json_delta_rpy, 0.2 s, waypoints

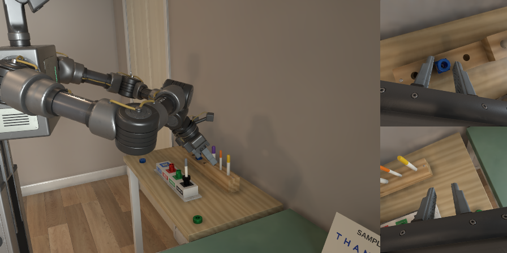R 635 -236 172, 58 3 -82, 5 -100 0, 29. L 681 94 66, 55 -18 -82, -31 -95 0, 36. Base. Camera 326 -1184 582, 23 93 -28, 97 -25 -2

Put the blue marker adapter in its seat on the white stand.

{"right": {"position": {"x": -0.3, "y": -0.1, "z": 0.2}}, "left": {"position": {"x": 0.9, "y": -0.2, "z": -1.5}, "rotation": {"roll": 0.0, "pitch": -0.2, "yaw": 0.0}, "grip": 0.17}, "base": {"forward": -0.1, "left": 0.0, "turn_left": 0.1}}
